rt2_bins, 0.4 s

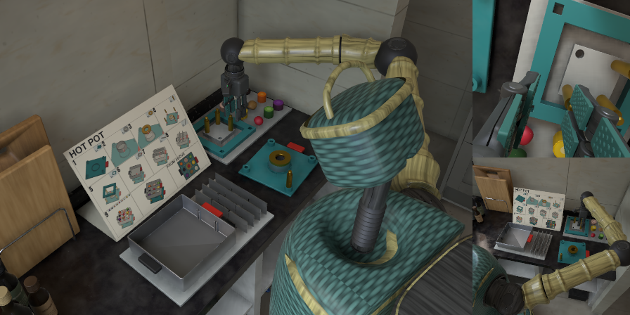R 812 -327 126, -1 0 -100, 98 21 -1, 35. Base. Camera -230 523 1121, 58 -47 -67, -64 -77 -1

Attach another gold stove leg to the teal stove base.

0 150 126 128 128 128 128 175 128 128 128
